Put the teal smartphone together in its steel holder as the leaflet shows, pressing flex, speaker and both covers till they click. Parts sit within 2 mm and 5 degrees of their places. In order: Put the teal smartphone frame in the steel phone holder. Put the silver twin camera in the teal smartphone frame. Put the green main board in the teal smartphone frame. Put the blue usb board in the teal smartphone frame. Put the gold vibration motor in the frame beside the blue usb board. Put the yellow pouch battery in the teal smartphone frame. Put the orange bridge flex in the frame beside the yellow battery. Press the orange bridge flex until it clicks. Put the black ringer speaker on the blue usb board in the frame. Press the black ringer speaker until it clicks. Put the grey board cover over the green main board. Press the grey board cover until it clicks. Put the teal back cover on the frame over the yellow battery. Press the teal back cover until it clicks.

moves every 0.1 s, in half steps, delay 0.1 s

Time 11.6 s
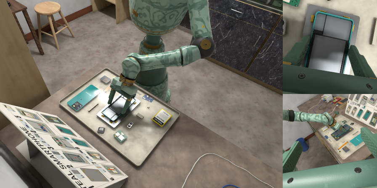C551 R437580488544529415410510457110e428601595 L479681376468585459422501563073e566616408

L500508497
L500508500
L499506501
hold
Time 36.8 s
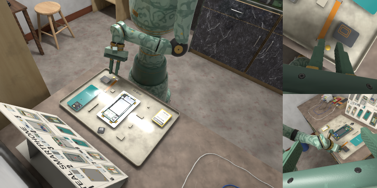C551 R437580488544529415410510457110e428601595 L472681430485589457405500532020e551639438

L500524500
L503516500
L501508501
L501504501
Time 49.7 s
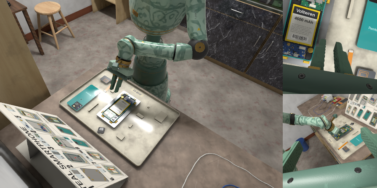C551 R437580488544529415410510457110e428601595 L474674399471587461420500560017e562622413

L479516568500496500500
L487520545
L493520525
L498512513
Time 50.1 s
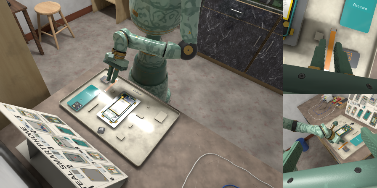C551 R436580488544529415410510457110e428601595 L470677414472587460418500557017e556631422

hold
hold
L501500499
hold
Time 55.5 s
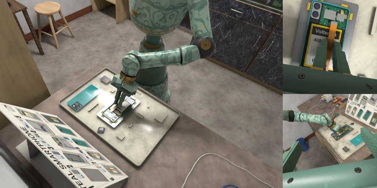C551 R437580488544529415410510457110e428601595 L480682381470587462422501563012e567616408

hold
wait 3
L500500500500500500507
hold
hold
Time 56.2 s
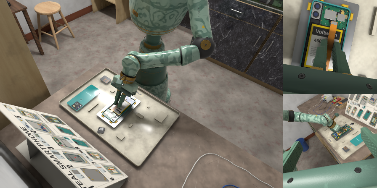C551 R437580488544529415410510457110e428601595 L480682381470587462422501563019e567616408

hold
L501496501
L501490501
L500490500e503502503
L500494500
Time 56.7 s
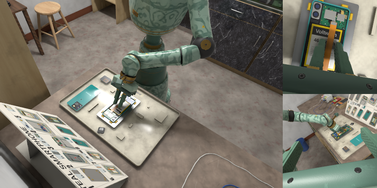C551 R437580488544529415410510457110e428601595 L480681381470587462422501563019e567616408

hold
hold
hold
L500500500500500500481
L499500499499500501500
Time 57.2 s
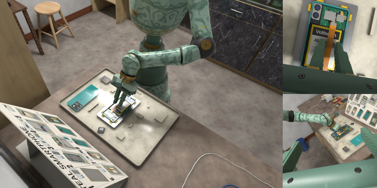C551 R437580488544529415410510457110e428601595 L480681381470587462422501563019e567616408

hold
hold
L501504501
L501508501
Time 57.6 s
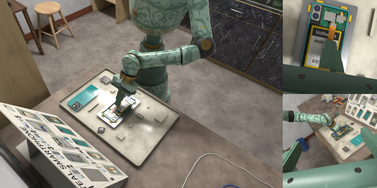C551 R437580488544529415410510457110e428601595 L480681381469587461422501563000e567616409

L500508500
L500506500
hold
hold
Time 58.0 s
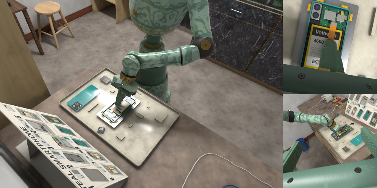C551 R437580488544529415410510457110e428601595 L480682381469587461422501563000e567617409

hold
L500510500
L500514500
L500516500
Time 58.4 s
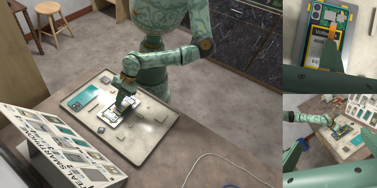C551 R437580488544529415410510457110e428601595 L480682381469587461422501563000e567617409

L501520499
hold
hold
hold
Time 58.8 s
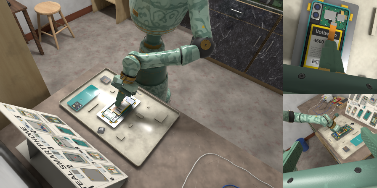C551 R437580488544529415410510457110e428601595 L480682381469586461422501563000e567617409

hold
L500518500
L500510500
L500500500
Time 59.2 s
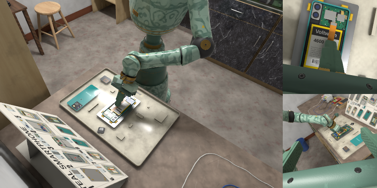C551 R437580488544529415410510457110e428601595 L480682381469586460422501563000e567617409

L500490500
L500480500
L501482501
hold
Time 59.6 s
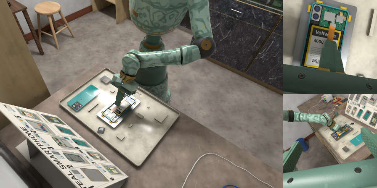C551 R436580488544529415410510457110e428601595 L480679381469587461422501563000e567616408

hold
hold
hold
L500486500500500500540
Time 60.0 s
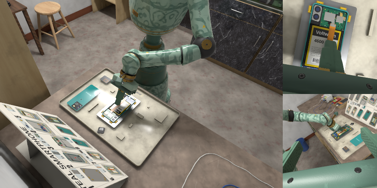C551 R436580488544529415410510457110e428601595 L480679381469587461422501563000e567616408

L499474496500500500540
L487474477500500500540
L475482455500500500522
L463488436
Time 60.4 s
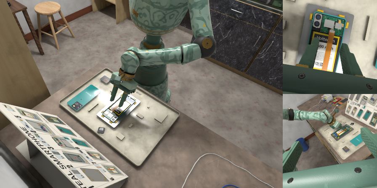C551 R437580488544529415410510457110e428601595 L478675377469587461422501563050e567614406

L458494425
L457498420499500501500
L458504422
L463508431
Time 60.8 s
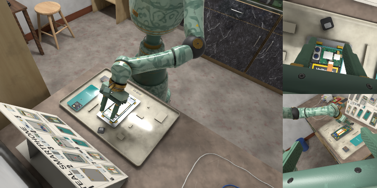C551 R437580488544529415410510457110e428601595 L469674361469587461422500563050e556614405

L470512444
L480514464
L490514480
L496510493
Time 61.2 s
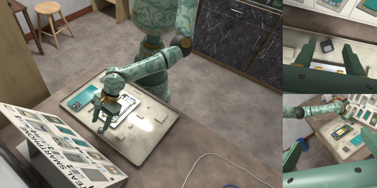C551 R436580488544529415410510457110e428601595 L464677351469587462422500563050e544613405

hold
L501500501499500501500
hold
hold
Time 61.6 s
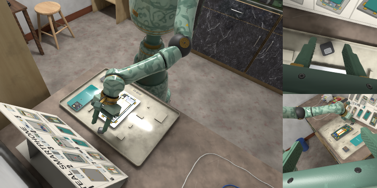C551 R436580488544529415410510457110e428601595 L463678350469587461422500563050e542614405

L500504500500498500460
L500508500500498500460
L500512500500500500460
L501514499500500500483
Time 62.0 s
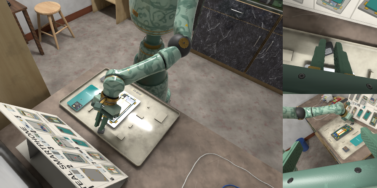C551 R436580488544529415410510457110e428601595 L463679350469587461422500562006e542614406

L501518499
L501520501
L501518501
L501516501
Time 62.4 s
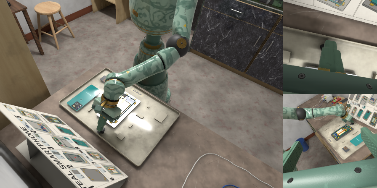C551 R437580488544529415410510457110e428601595 L463684350469587461422500562000e540615407

L500512500
L500510500
hold
hold
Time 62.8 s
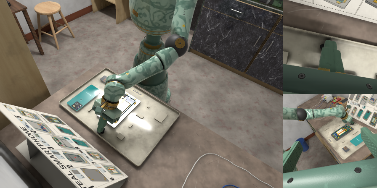C551 R437580488544529415410510457110e428601595 L463686350469586460422500562000e539615407

hold
L504506504
L508504509
L511506512
L511506512
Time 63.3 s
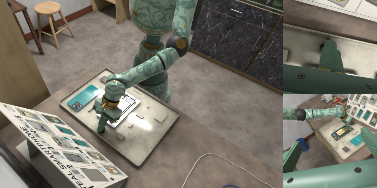C551 R436580488544529415410510457110e428601595 L464686351469586460422500562000e540616407

hold
hold
hold
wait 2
L504500502
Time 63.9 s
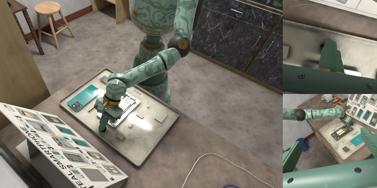C551 R437580488544529415410510457110e428601595 L465686352469586460422500562000e542616407

L504494502
L503488500
L500482500
L500486500
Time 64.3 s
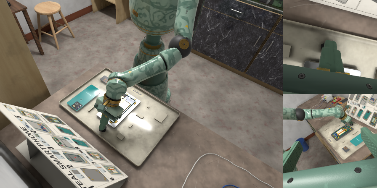C551 R437580488544529415410510457110e428601595 L465684352469586461422500562000e543616407

hold
hold
hold
L500486503500500500537
L501474501500496500500
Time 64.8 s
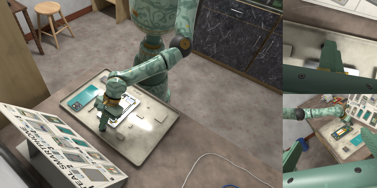C551 R437580488544529415410510457110e428601595 L465683352469587461422500562000e544615406

L501474499499476501500e494506505
L501482499499454501500
L501492499497442500500
L503498497497444500500
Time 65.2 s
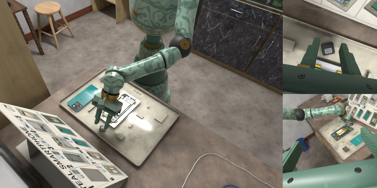C551 R437580488544529415410510457110e428601595 L465678352476586455412500547037e543616407

L503502500499456499500
L503504500500470500500
L501502499500486500500
hold
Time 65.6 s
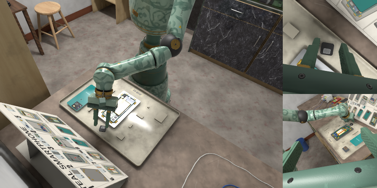C551 R436580488544529415410510457110e428601595 L466678352492586449401500516037e534618411

hold
L501500501
L501502501
L501516501
L500530503
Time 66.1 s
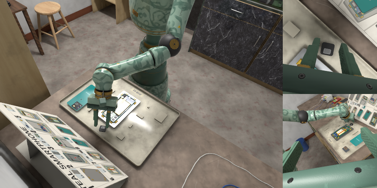C551 R436580488544529415410510457110e428601595 L466679352493586449401500515037e534618411

L500530503
L500522500
L500514500
L500510500
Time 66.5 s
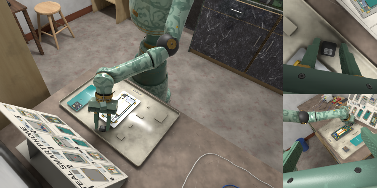C551 R436580488544529415410510457110e428601595 L466685352493586449401500515037e532619413

hold
L501500501
hold
hold
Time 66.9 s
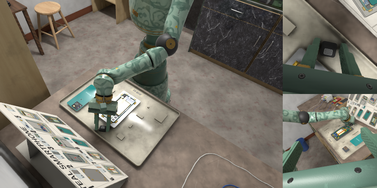C551 R436580488544529415410510457110e428601595 L466686352493586449401500515037e531619413

hold
L500498500499500501487
hold
hold
hold
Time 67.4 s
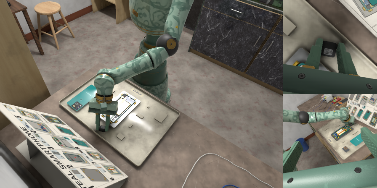C551 R436580488544529415410510457110e428601595 L466686352492585449401500515028e532619413

L500492500
L501478501
L509466510499504499500
L523458525497512500500
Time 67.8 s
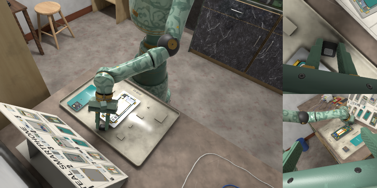C551 R436580488544529415410510457110e428601595 L466683352492585449401500515028e533619413

L539460545496520501500
L553468563493526501500
L561480572491530502500
L563490575491532502500
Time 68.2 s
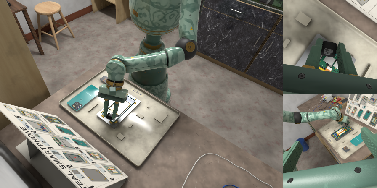C551 R437580488544529415410510457110e428601595 L475675363483582446405500531028e551620410

L562498576491532502500
L562504576493532504500
L557510570494530505500
L548516561494526505500e565474505
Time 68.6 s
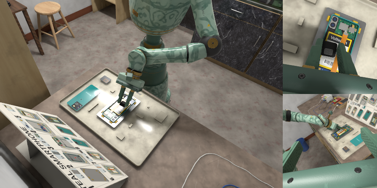C551 R437580488544529415410510457110e428601595 L488675379468578446415501553028e574614409

L538520547496518504500
L524522529499512501500
L511516515
L504508504500502500500
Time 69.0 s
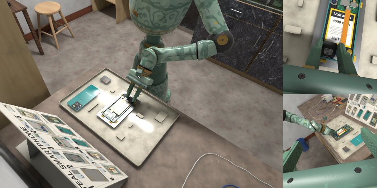C551 R437580488544529415410510457110e428601595 L495679388460576449422500563028e584610410

hold
hold
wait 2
L500504500
L499508499
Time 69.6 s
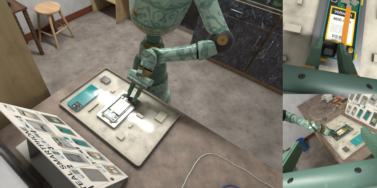C551 R437580488544529415410510457110e428601595 L495680388459576449422500563028e584610410

L499508499
L501504499501498499500
L503502500
L504500502500500500500
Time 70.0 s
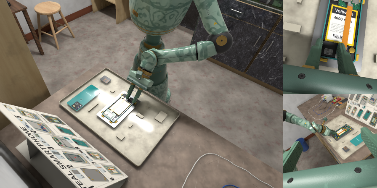C551 R437580488544529415410510457110e428601595 L495681388460576449422501562028e584611411

hold
hold
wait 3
L500500500500500500510
L500500500500500500508
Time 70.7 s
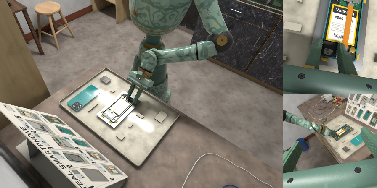C551 R436580488544529415410510457110e428601595 L495681388460576449422501562028e584611411

hold
hold
L501496501
L501492501
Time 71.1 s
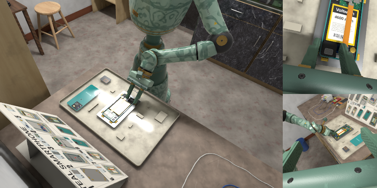C551 R437580488544529415410510457110e428601595 L495681388460576449422501562036e584611411

L500490500
hold
L501498499
hold
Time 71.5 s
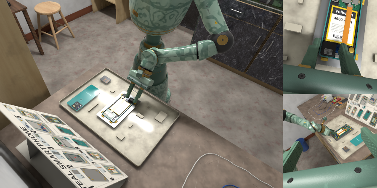C551 R437580488544529415410510457110e428601595 L495680388460576449422501562036e584610410

hold
L499500499499500499464
L499502499497500500500
L499500499
L500500500
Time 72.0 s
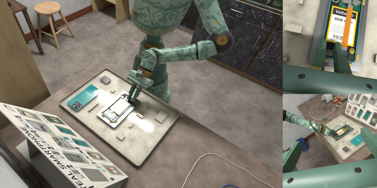C551 R437580488544529415410510457110e428601595 L495680387460576448422501562000e584611411

L500502500
L500508500
L500508500
L499506501
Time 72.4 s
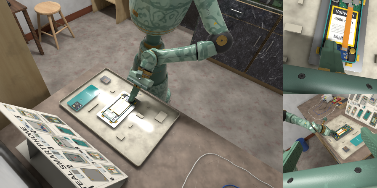C551 R437580488544529415410510457110e428601595 L495681387460576448422502562000e584611411

hold
L501506501
hold
hold
L501510501
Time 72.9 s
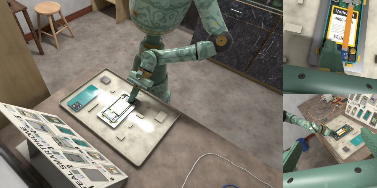C551 R437580488544529415410510457110e428601595 L495681387460575448422502562000e584612411

L501514501
L501516501
L501520501
hold
